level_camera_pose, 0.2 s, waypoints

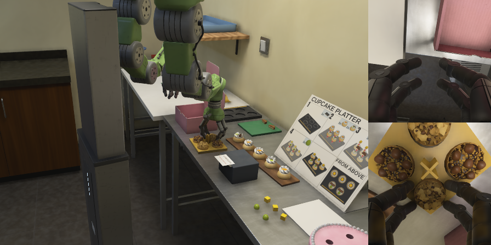R 144 696 1439, 0 100 0, -88 0 48, 43, tips 19 -29 147, 18 29 146, -18 29 146, -18 -30 146. L -60 579 1684, 0 100 0, 45 0 -90, 24, tips 18 20 147, 18 -20 147, -18 -20 147, -18 20 146. Base. Camera 724, 1 40 92, 100 -2 0
R536674610500600500412500548043t500500500i500500500m500500500r500500500 L485645671500600500545500410024t500500500i500500500m500500500r500500500 B500500500

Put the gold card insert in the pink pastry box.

R536671610500600500412500548043i500499500r500501500
